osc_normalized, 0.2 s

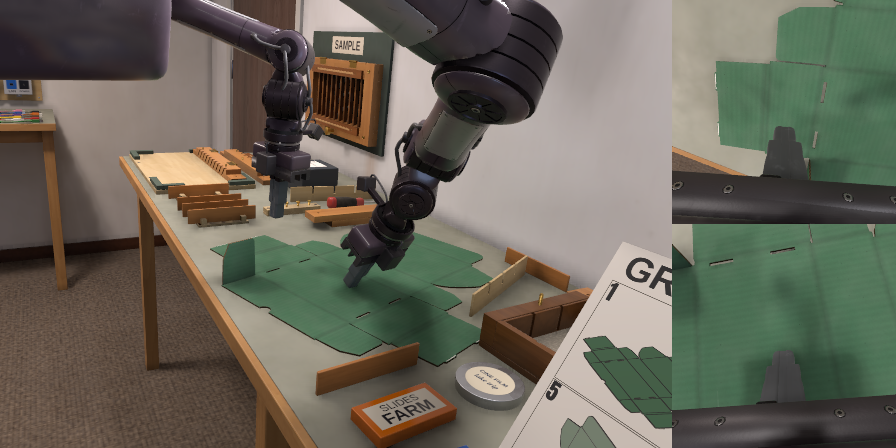R 498 -34 18, -1 51 -86, 100 -6 -4, 0. L 481 152 95, 0 7 -100, 1 -100 -7, 0. Base. Camera -148 -599 394, 69 65 -31, 70 -71 7

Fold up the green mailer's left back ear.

[0.000, 0.000, 0.000, 0.000, 0.000, 0.000, 1.00, 0.230, 0.093, -0.082, 0.041, 0.003, 0.000, 1.00, 0.000, 0.000, 0.000]
